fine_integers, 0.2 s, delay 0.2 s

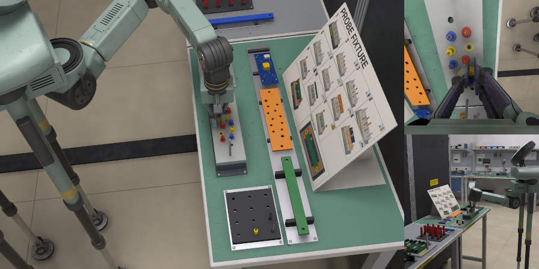R 561 -211 867, 0 0 -100, -90 45 0, 9. Camera 201 -952 1918, 23 55 -81, 89 -45 -6
56052,-21113,86668,-16539,26699,-70,861

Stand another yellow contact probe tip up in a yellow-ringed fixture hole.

56051,-21120,86568,-16539,26702,-66,2372
